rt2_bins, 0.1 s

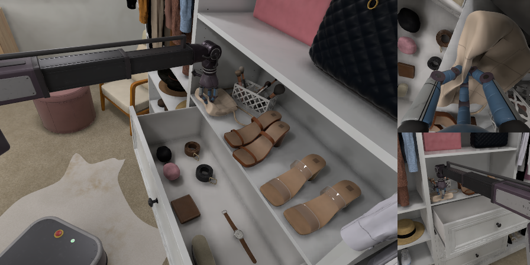R 787 -553 303, 7 -8 -99, 68 -73 10, 0, tips 0 -10 149, 5 4 149, -5 5 149. Camera -138 -801 917, 73 22 -65, 37 -92 10

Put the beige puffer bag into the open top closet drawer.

0 127 128 128 126 126 128 175 128 133 123 122 124 119 134 125 120
